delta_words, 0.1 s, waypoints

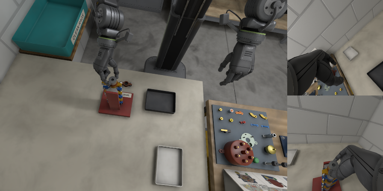R -62 488 268, 36 87 -33, -67 0 -74, 14, tips 12 21 104, 12 58 105, 6 38 53, -8 36 47, -18 35 43. L 297 388 247, 0 100 0, 11 0 99, 26, tips 12 -13 105, 13 -65 105, 5 -37 62, -9 -34 56, -18 -33 50. Base. Camera 748, 10 91 39, 99 -11 0

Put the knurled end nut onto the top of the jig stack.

R down 2 near 1 cw 4 close 14t500501500i500499500m500500500r500499500l501499501 L right 0 ccw 1t500500500i500500500m500500499r500500499l500500500 B500500500
